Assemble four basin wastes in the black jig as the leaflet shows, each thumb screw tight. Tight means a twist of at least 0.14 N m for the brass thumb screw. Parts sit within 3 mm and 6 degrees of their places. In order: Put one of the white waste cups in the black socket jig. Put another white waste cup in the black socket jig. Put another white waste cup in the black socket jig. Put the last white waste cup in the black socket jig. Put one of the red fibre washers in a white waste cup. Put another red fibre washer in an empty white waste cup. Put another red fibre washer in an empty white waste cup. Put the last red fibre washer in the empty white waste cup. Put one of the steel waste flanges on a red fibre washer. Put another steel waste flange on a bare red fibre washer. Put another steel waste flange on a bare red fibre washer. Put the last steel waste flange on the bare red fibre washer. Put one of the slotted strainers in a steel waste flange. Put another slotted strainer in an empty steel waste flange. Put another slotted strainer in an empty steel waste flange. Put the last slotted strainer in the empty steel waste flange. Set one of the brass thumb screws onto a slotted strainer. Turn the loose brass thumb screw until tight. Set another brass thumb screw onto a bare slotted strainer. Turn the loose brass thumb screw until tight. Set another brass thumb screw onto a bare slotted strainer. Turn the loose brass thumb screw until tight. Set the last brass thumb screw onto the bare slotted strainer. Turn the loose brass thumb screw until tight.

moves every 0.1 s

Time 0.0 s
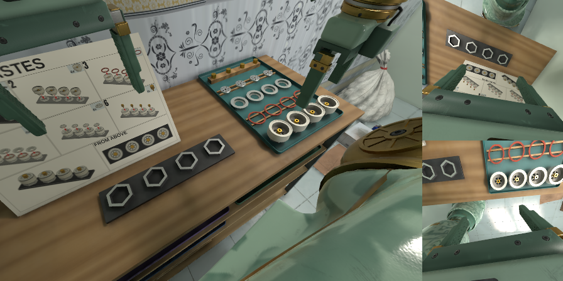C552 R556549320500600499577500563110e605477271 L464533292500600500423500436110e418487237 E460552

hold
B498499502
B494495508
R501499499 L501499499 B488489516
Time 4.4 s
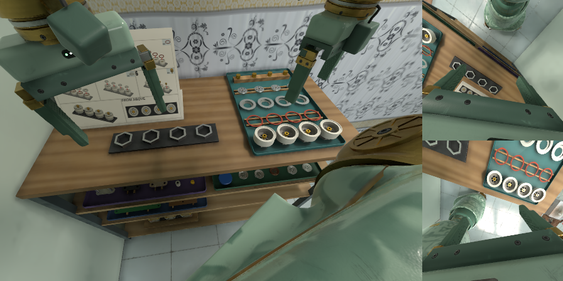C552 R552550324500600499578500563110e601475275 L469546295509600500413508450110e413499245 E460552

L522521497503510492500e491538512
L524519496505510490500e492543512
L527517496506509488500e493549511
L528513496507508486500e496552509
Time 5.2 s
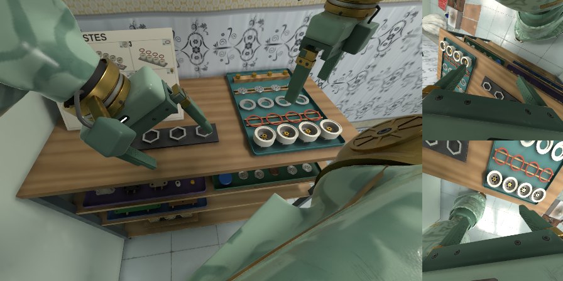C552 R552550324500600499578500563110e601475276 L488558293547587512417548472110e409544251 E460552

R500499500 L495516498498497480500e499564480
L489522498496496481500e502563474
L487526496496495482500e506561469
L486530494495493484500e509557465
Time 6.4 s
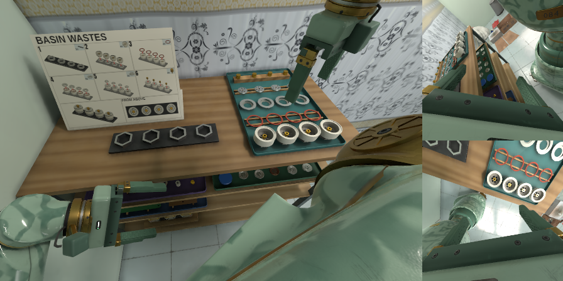C552 R552550324500600499578500563110e601475275 L472600278586547521474575439110e426605201 E460552

L495533473493493496500e519511460
L496531474493494497500e517508463
L497527475493495498500e515504468
L498523476494496499500e514502472
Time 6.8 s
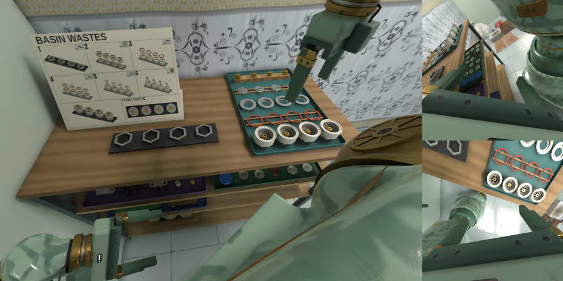C552 R552550324500600499578500563110e601475275 L470613267586545525485569429110e434608184 E460552

L499519478495497499500e512501476
L500516482495498499500e509500481
L500512486496498500500e507499485
L499508490497499500500
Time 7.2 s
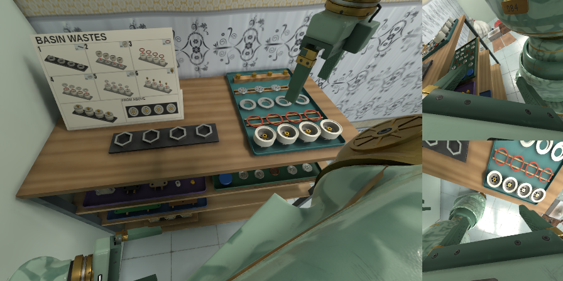C552 R552550324500600499578500563110e601475275 L470621258585545525489564424110e438608175 E460552

L500504494
hold
hold
L500500500
L500500500500499500500
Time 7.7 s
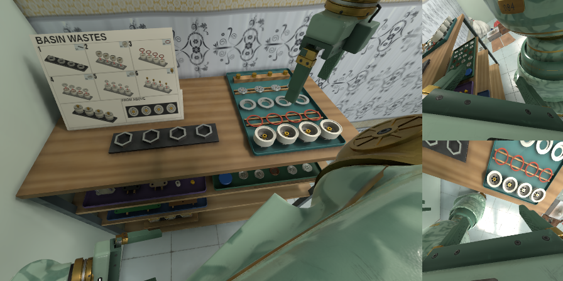C552 R552550324500600499578500563110e601475275 L470621257586545525489563423110e438608174 E460552

hold
R502500500 L500500500500500500500
R505501500500499501500
R508503501499498503500e515514500
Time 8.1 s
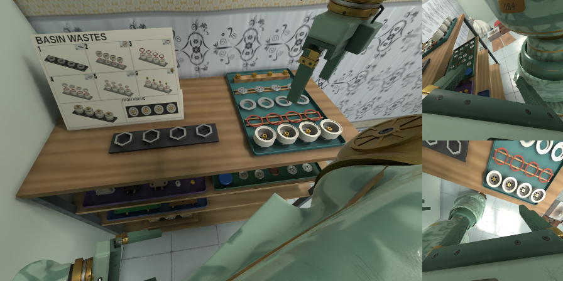C552 R554550324499600499577501564110e602476275 L470622257585545525489563423110e439608174 E460552

R511506501499497504500e522522502 L501499499
R514509501498495505500e526529502
R514513501498493506500e528535504
R513517501498490506500e528541507 L500500500
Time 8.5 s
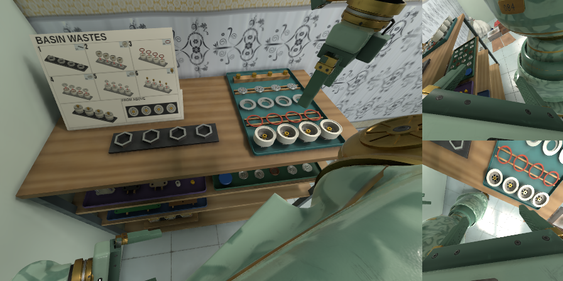C552 R559555325490599495570510570110e613488276 L470621257585545525489563423110e439608174 E460552

R510521502498487505500e526546512
R505524503498485505500e521550518
R499525505499482504500e516552523
R494525507501480503500e509550527
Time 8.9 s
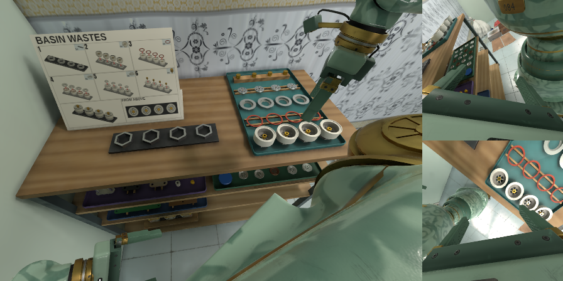C552 R560566327484598490549516585110e623510283 L470621257585545525489563423110e439608174 E460552

R489523509502478501500e503545531
R486520511504477500500e496539533
R484516513505477498500e492534534
R484511513506478497500e487525533
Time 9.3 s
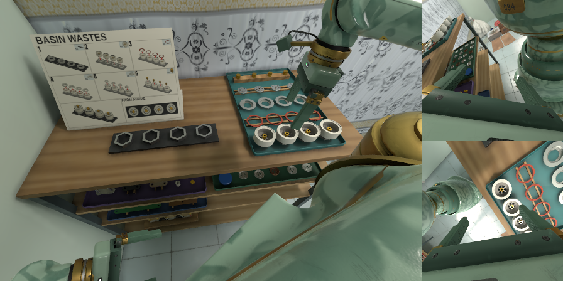C552 R554574332489599491517511598110e622528297 L470621257585546525489563423110e439608174 E460552

R484507514507480496500e485518531
R486504513508482495500e487514526
R489501512507486495500e487507522
R491500509506489496500e491504516
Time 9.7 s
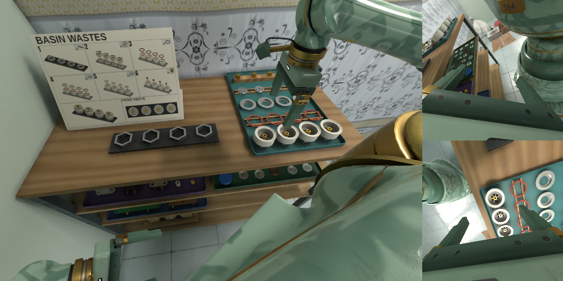C552 R548576338497600499492501600110e616533309 L470621257585545525489563423110e439608174 E460552

R494499506504493498500
R497499503502496499500
hold
hold
E500499
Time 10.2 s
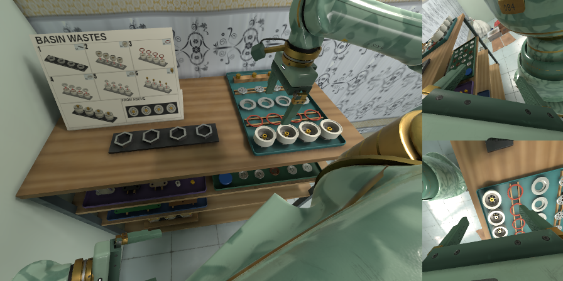C552 R547576339499600501487498599110e614534312 L470621257585545525489563423110e439608174 E460552

E498486
E493461
E489437
E488428
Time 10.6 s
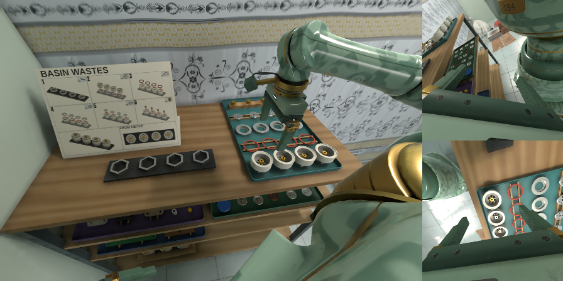C544 R545579338499600501485498599110e612536312 L469624254585545527491563423110e440611170 E459545

E491442
hold
hold
hold
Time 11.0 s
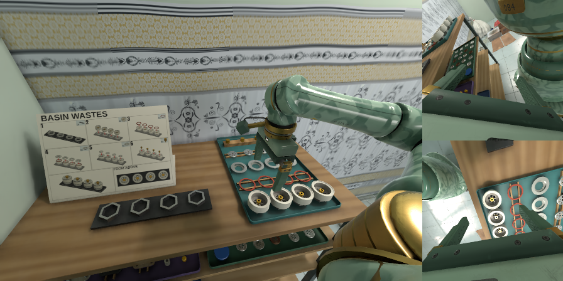C533 R541583336499600501482498598110e609541312 L468629251584545530493563423110e441615166 E457533

hold
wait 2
R500502500500500500469
R500512500
R500524499499500499500
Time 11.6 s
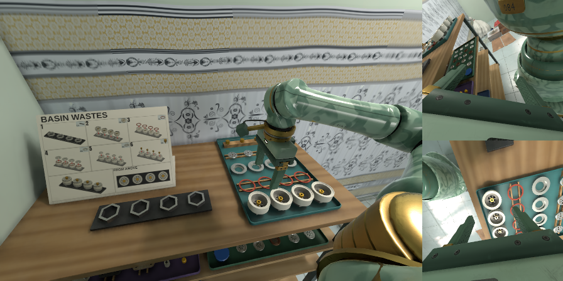C533 R541584337499600501482498598084e610541312 L468629251584545530493563423110e442616166 E457533

R500536499499500498500
R500543500499500498500
R500538500
R500527499
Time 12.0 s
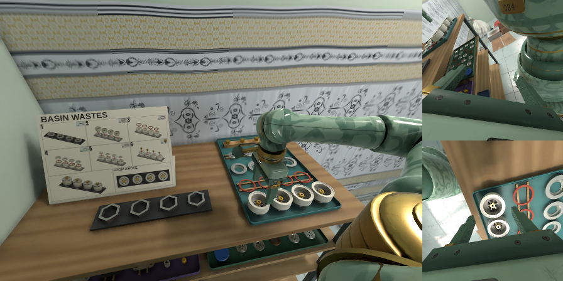C533 R541601336502600499482501598079e609542313 L468629251584545530493563423110e442616166 E457533

R500514499
hold
hold
hold
hold
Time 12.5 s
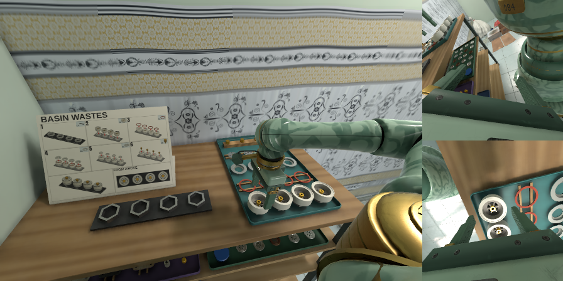C533 R541606336502600500482501598079e609542313 L468629251584545530493563423110e442616166 E457533

R501511500499500500500
R501521500
R500522500
R500517500
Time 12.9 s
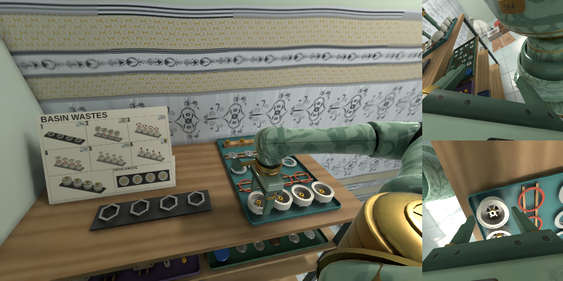C533 R542613336502600499482502598079e608542314 L468629251584545530493563423110e442616166 E457533

R500509499
hold
hold
R500499500500500500480
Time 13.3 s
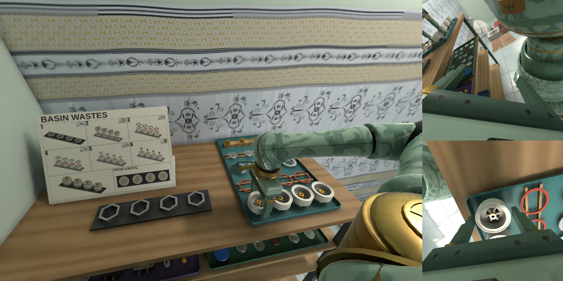C533 R542616336502600499482502598079e607542315 L468629251584545530493563423110e442616166 E457533

hold
hold
hold
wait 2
R500489500
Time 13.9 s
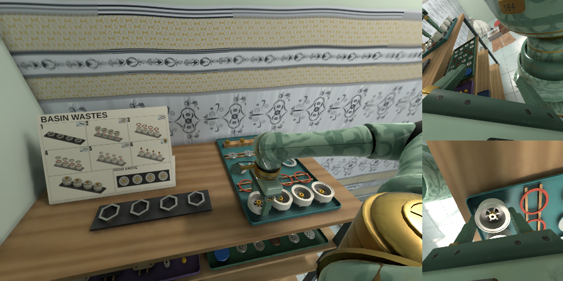C533 R542616336502600499482502598068e607542315 L468629251584545530493563423110e442616166 E457533

R499477500e503501498
R491467499500499500500e497500503
R480464499500497500500e488498513
R466473498500495499500
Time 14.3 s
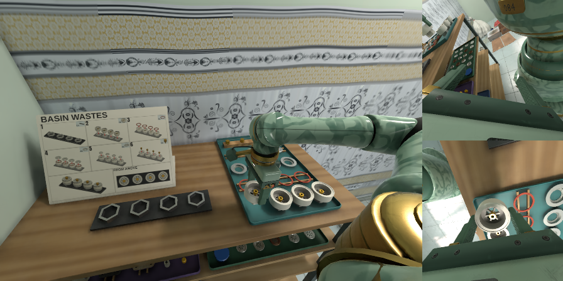C533 R535601336501600499479501598068e606542317 L468629251584545530493563423110e441616166 E457533

R455486497500494499500
R449494497500494500500
R448498497500494501500e452493532
R449499497500494501500
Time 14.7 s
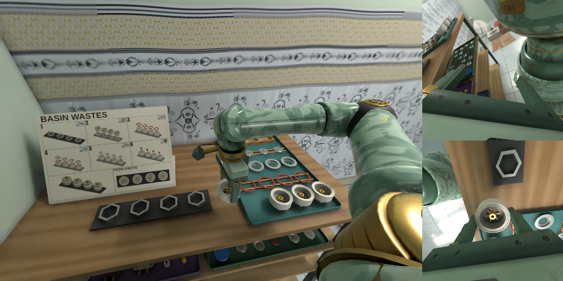C533 R516599335503600499471501596068e587539332 L469629251584545529493563423110e442616166 E457533

R449499497500493501500
R448499496500493501500
R448499497500494501500
R448500497500494501500
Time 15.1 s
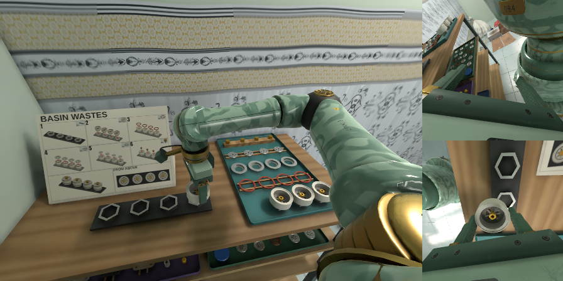C533 R491599335503600500461502592068e564537341 L469628251584546530493563423110e442616166 E457533

R448500497500493501500
R449499497500493501500
R449499497500494501500
R448500497501494501500
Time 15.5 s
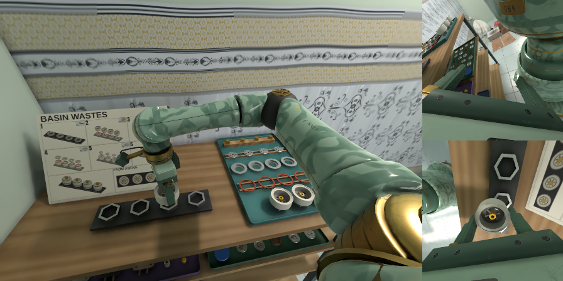C533 R471599334503600499453502588068e541537342 L469628251584546530493563423110e442616166 E457533

R448500497501493501500
R449499497500493501500
R449499497500494502500
R448500498501494502500
